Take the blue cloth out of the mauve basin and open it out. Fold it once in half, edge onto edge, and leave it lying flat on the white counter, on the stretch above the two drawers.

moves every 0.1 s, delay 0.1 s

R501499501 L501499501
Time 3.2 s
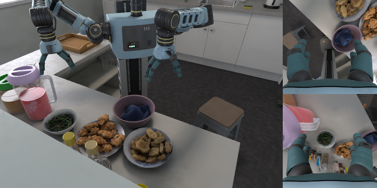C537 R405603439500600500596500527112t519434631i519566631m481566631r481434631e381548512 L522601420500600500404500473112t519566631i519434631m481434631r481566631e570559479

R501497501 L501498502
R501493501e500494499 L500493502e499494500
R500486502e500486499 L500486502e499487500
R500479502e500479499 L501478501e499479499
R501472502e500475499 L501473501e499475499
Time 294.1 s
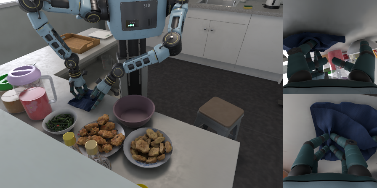C537 R410666470500600499592500462000t518492631i519507632m481506632r481491632e382540471 L433660453433571481506480402103t518579625i519460631m481487605r481512606e539592481

L510501499
L510501501
L510501502
L511501502
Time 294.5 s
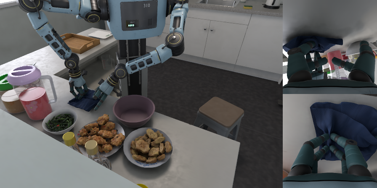C537 R410666470500600500592500462000t518492631i519507632m481506632r481491632e382540471 L436660452432571481506479402103t518579625i519460631m481487605r481512606e542593480

L511501502
L510501501
L507500501
hold
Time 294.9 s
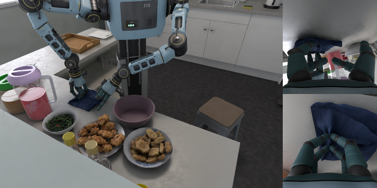C537 R410666470500600500592500462000t518492631i519507632m481506632r481491632e382540471 L440661453432571481506480402103t518579625i519460631m481487605r481512606e546593480

hold
hold
L502499505
L504498508
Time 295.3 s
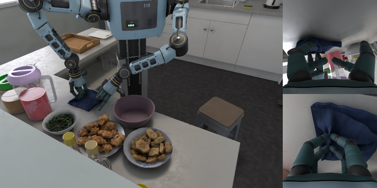C537 R410666470500600500592500462000t518492631i519507632m481506632r481491632e382540471 L441661453433571481506480402103t518579625i519460631m481487605r481512606e547593480

L505498510
L505498511
L505498511
L505498511
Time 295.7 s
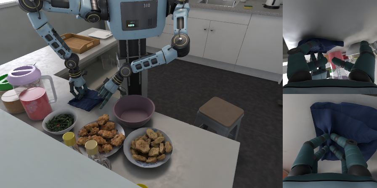C537 R410666470500600500592500462000t518492631i519507632m481506632r481491632e382540471 L442660456433571481506480402103t518579625i519460631m481487605r481512606e549594480

L505498511
L504499511
L504499512
L503499512e505501501
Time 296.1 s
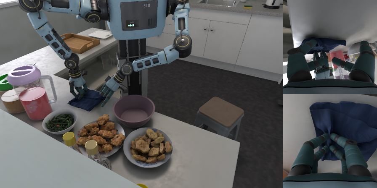C537 R410666470500600500592500462000t518492631i519507632m481506632r481491632e382540471 L444660459433571481506479402103t518579625i519460631m481487605r481512606e552596481

L503499512
L503499511
L502500508
hold
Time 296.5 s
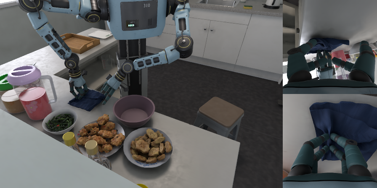C537 R410666470500600500592500462000t518492631i519507632m481506632r481491632e382540471 L445660463433571481507480402103t518579625i519460631m481487605r481512606e554597482

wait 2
L501499501
hold
L501496502
L500490502
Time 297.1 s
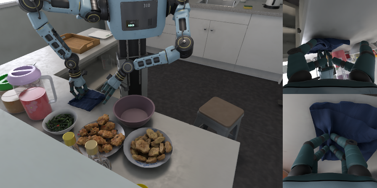C537 R410666470500600500592500462000t518492631i519507632m481506632r481491632e382540471 L445660464433571481506480402103t518579625i519460631m481487605r481512606e554597482

L499485504
L499484507
L498487511
L497490515
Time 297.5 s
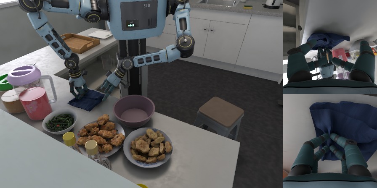C537 R410666470500600500592500462000t518492631i519507632m481506632r481491632e382540471 L445655465433571481506479402103t518579625i519460631m481487605r481512606e555596482

L496493514
L498496509
hold
L500500502
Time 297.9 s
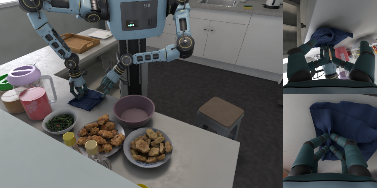C537 R410666470500600499592500462000t518492631i519507632m481506632r481491632e382540471 L444653469433571481506479402103t518579625i519460631m481487605r481512606e555597483

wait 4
L500500502
hold
hold
hold
Lt500496502i500507500
Lt500486506i500512500
Lt500485506
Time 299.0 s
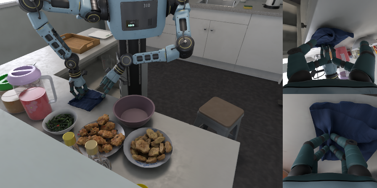C537 R410666470500600500592500462000t518492631i519507632m481506632r481491632e382540471 L443653469433571481506480402102t518579625i519461631m481487605r481512606e555598483

Lt500472509i500511500
Lt500471506i500510500
Lt500471504i500510500
Lt500472500i500510500
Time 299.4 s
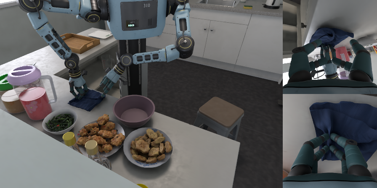C537 R410666470500600500592500462000t518492631i519507632m481506632r481491632e382540471 L443653469433571481506480402062t518552634i519474631m481487605r481512606e555598483

Lt500477497
Lt500481496
hold
Lt500495498
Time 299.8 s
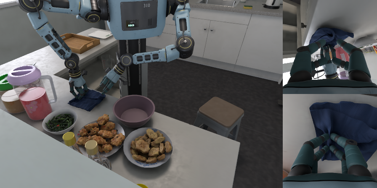C537 R410666470500600500592500462000t518492631i519507632m481506632r481491632e382540471 L443653469433571481506480402023t518522633i519483631m481487605r481512606e555598483

hold
hold
L499505500e497498498
L498510499
L496513499
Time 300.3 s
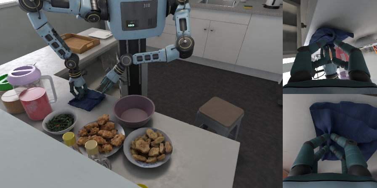C537 R410666470500600499592500462000t518492631i519507632m481506632r481491632e382540471 L443653469432571481506480402017t518517631i519483631m481487605r481512606e555598483

L496513498
L495511497
L495509496
L495508495
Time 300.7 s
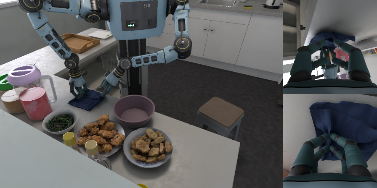C537 R410666470500600499592500462000t518492631i519507632m481506632r481491632e382540471 L442658468432571481506480402017t518517631i519483631m481487605r481512606e552599483

L495507495
hold
hold
hold
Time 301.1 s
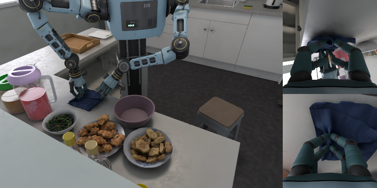C537 R410666470500600500592500462000t518492631i519507632m481506632r481491632e382540471 L440661466432571481506480402017t518517631i519483631m481487605r481512606e550599484

hold
Lt500483496i500515494
Lt500480494
Lt500481493i500515494
L500500501i500514493
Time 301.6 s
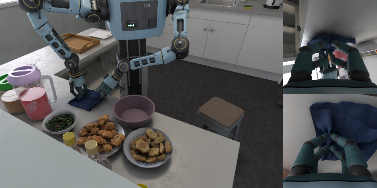C537 R410666470500600500592500462000t518492631i519507632m481506632r481491632e382540471 L440661466433571481506480402000t518506629i519491629m481487605r481512606e550599484

Li500514493
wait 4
L503500503
L506500505
L508500506
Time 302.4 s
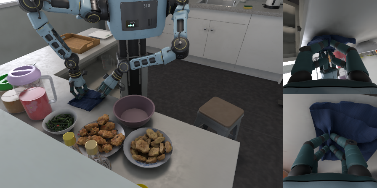C537 R410666470500600500592500462000t518492631i519507632m481506632r481491632e382540471 L440661467433571481506480402000t518505629i519491629m481487605r481512606e550599484

L508499506
L508499506
L508499507
L507500508
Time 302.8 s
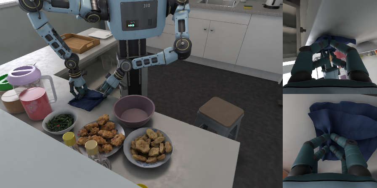C537 R410666470500600500592500462000t518492631i519507632m481506632r481491632e382540471 L443661469433571481506480402000t518505629i519491629m481487605r481512606e553600484

L506501509
L505501510
L504501510
L504501510e503500501
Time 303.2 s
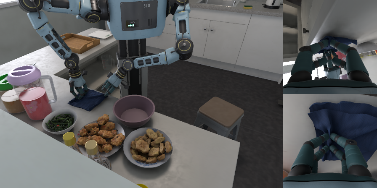C537 R410666470500600500592500462000t518492631i519507632m481506632r481491632e382540471 L445661472432571481506480402000t518505629i519491629m481487605r481512606e555602486

L504501510e503500501
Le502500500
L502500504
hold
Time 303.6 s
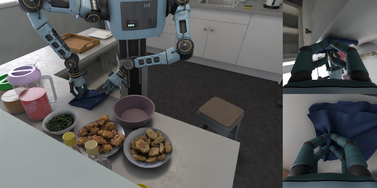C537 R410666470500600499592500462000t518492631i519507632m481506632r481491632e382540471 L446662474432571481506480402000t518505629i519491629m481487605r481512606e557602486

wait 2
L502500498
L503500495
L504500493
L504500493
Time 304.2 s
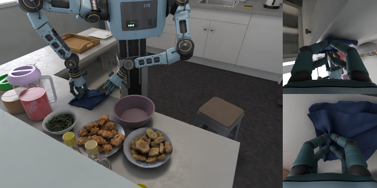C537 R410666470500600499592500462000t518492631i519507632m481506632r481491632e382540471 L446662474433571481506480402000t518505629i519491629m481487605r481512606e557602486

L504501493
L504501494
L503500496
hold
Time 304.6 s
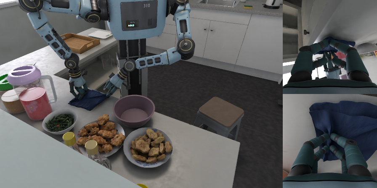C537 R410666470500600500592500462000t518493631i519507632m481506632r481491632e382540471 L447662471432571481506480402000t519505629i519491629m481487605r481512606e558601485

hold
hold
Lt500504502i500500502
Lt500516502
Lt500516502i500500502
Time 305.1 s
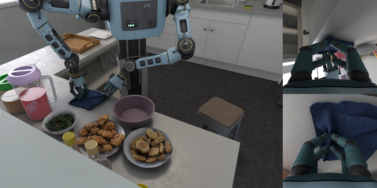C537 R410666470500600500592500462000t518493631i519507632m481506632r481491632e382540471 L447662470432571481506480402000t519506629i519491629m481487605r481512606e558601485

Lt500516501
Lt500513500
hold
hold
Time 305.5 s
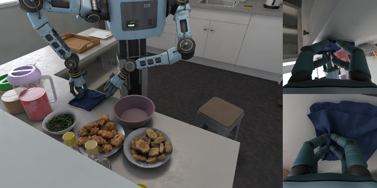C537 R410666470500600500592500462000t518492631i519507632m481506632r481491632e382540471 L448662470433571481506480402017t519524631i519491631m481487605r481512606e558601485

hold
hold
L502500505
L503499509
L504499512
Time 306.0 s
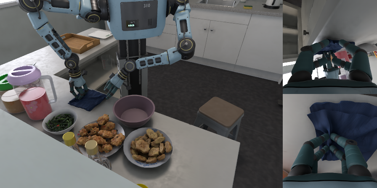C537 R410666470500600500592500462000t518492631i519507632m481506632r481491632e382540471 L448662470433571481506480402023t519530631i519491631m481487605r481512606e558601485

L504499513
L504499514
L505498515
L508495516
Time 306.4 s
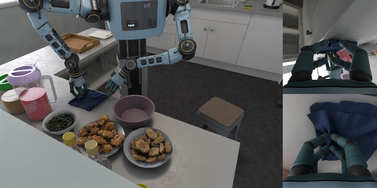C537 R410666470500600500592500462000t518492631i519507632m481506632r481491632e382540471 L449662475432571481506480402023t519530631i519491631m481487605r481512606e560603487

L510490516e512498502
L514484514e515494499
L517478510
L520473505
